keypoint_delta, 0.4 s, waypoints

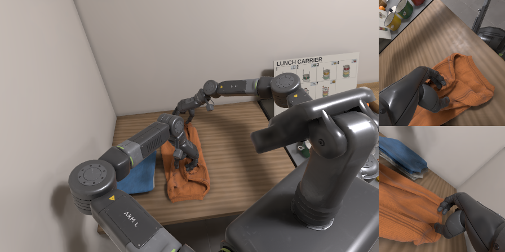R -63 716 777, -23 97 -1, -97 -23 -3, 28, tips 15 25 124, 24 68 125, 6 68 125, -10 40 66, -21 39 59. L -56 711 507, -36 93 -7, -91 -37 -17, 29, tips 15 -25 124, 24 -68 125, 6 -69 125, -10 -40 66, -22 -40 59. Base. Camera 764, -3 69 72, 100 4 0

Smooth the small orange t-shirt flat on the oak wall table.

R517429476485500505480490525t500499500i500500500m500500500r500500500l500500500 L506441518504501492495498496t500500500i500500500m500500500l500500499 B500500500
